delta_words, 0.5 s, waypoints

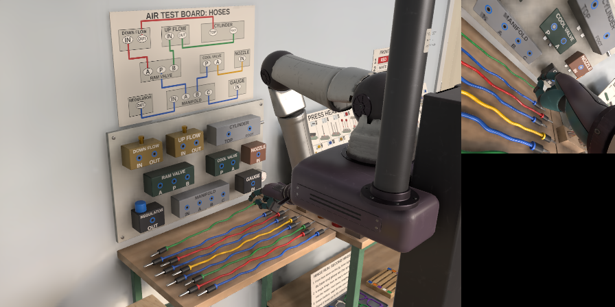R 116 697 1344, -13 90 42, -60 -41 69, 0, tips 33 78 94, 29 110 121, 6 40 64, -10 38 59, -22 37 55. Base. Camera 1604, 0 35 94, 100 0 0

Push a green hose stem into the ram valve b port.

R left 9 down 51 away 78 tipaway 0i500500500m500500500r500500500l500500500 B500500500
